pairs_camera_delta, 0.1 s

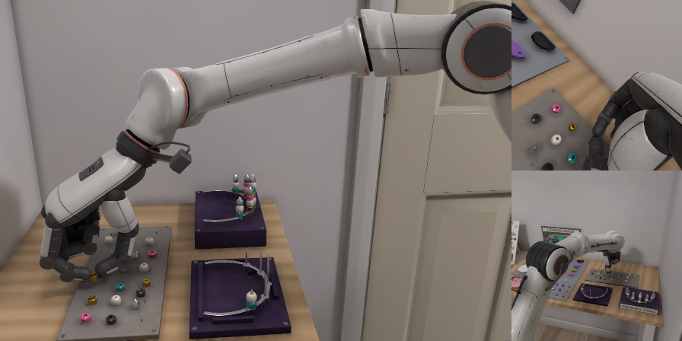R -242 159 754, -2 93 36, -94 11 -34, 0, tips 24 52 155, 27 78 157, 9 62 98, -14 57 87, -30 56 78. Base. Camera 440, 1 -93 -36

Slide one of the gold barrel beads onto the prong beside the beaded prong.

position x=+30 y=-17 z=-10 rotation rx=-0.1 ry=+1.0 rz=+0.2 thumb thumb_x=+1 thumb_y=+6 thumb_z=-3 index index_x=+0 index_y=-5 index_z=-3 middle middle_x=+0 middle_y=+0 middle_z=-4 ring ring_x=-1 ring_y=+1 ring_z=-4 little little_x=+0 little_y=+1 little_z=-3 | base forward=+0 left=+0 turn_left=+0.0
